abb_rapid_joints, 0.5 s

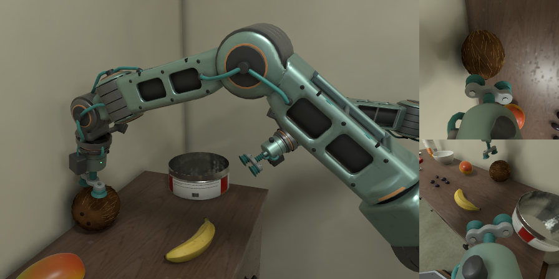R joints 94 -4 98 79 37 -2 76, 513 287 926, 9 87 -48, 97 2 23, 40. L joints 145 30 -29 70 -1 -52 74, 557 657 928, 24 10 -97, -87 -41 -26, 40. Torso joints 487. Camera -158 715 1270, 85 -41 -33, -43 -90 0
T_ROB_R: MoveAbsJ [93.9,-3.6,98.2,78.9,37.0,-2.3,76.4], vmax, fine, tool0;
T_ROB_R: g_MoveTo 40.0;
T_ROB_L: MoveAbsJ [145.2,30.1,-29.2,69.6,-0.6,-51.6,74.4], vmax, fine, tool0;
T_ROB_L: g_MoveTo 40.0;
Set_torso [487.5];

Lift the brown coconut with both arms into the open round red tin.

T_ROB_R: MoveAbsJ [85.5,-9.0,99.5,77.2,25.9,15.5,83.9], vmax, fine, tool0;
T_ROB_L: MoveAbsJ [139.1,35.1,-28.3,61.3,1.4,-51.9,76.9], vmax, fine, tool0;
